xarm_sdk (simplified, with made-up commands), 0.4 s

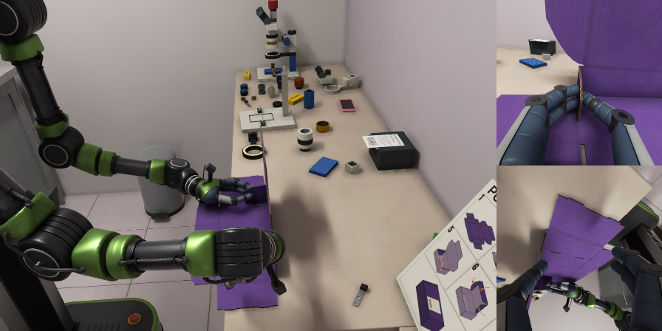R 616 -205 843, -24 48 -85, -86 -51 -4, 94, tips 0 -56 145, 12 55 147, -12 55 147. L 615 120 798, 99 -9 -14, -9 -100 1, 0, tips 0 8 145, 12 -7 145, -12 -7 147. Base. Camera 647 -809 1482, -2 85 -53, 100 -2 -8
right.set_servo_cartesian([616.3, -204.7, 843.2, -177.0, 32.0, -58.0])
right.set_gripper_position(636)
right.move_thumb(0.0, -56.3, 145.1)
right.move_index(11.5, 55.5, 147.0)
right.move_middle(-11.5, 54.9, 146.7)
left.set_servo_cartesian([615.3, 120.3, 798.5, 175.1, -81.7, -0.1])
left.set_gripper_position(0)
left.move_thumb(0.0, 7.9, 145.0)
left.move_index(11.5, -7.1, 145.2)
left.move_middle(-11.5, -7.4, 146.7)
base.move(0.0, 0.0, 0.0)

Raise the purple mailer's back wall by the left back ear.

right.set_servo_cartesian([644.0, -197.4, 830.4, -182.4, 44.0, -70.4])
right.set_gripper_position(638)
right.move_thumb(0.0, -56.4, 145.0)
right.move_index(11.5, 55.9, 147.0)
right.move_middle(-11.5, 55.3, 146.7)
left.set_servo_cartesian([615.3, 120.4, 793.1, 174.5, -81.0, 0.4])
left.move_thumb(0.0, -3.9, 139.3)
left.move_index(11.5, 0.1, 142.9)
left.move_middle(-11.5, 3.0, 141.8)
base.move(0.0, -0.2, 0.0)
